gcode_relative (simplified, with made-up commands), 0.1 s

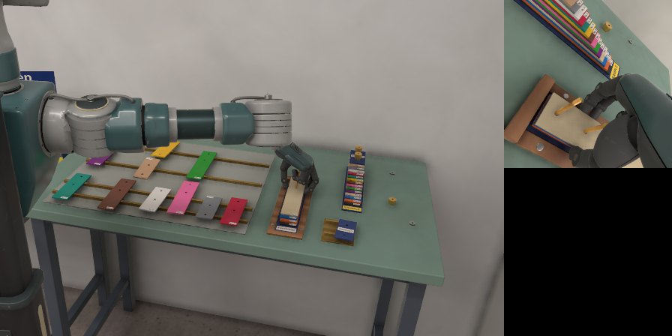R 414 -604 23, -4 1 -100, -19 -98 -1, 42, tips 14 17 124, 24 74 125, 6 74 126, -10 40 62, -21 39 56. Base. Camera -862 -474 768, 88 0 -48, 2 -100 4

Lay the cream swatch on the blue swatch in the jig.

G91 G1 X0.0 Y0.0 Z0.0 A0.0 B0.0 C0.0 S43.2
M100 (thumb) 0.1 -2.0 0.0
M100 (index) 0.5 2.9 0.6
M100 (middle) 0.3 2.0 0.8
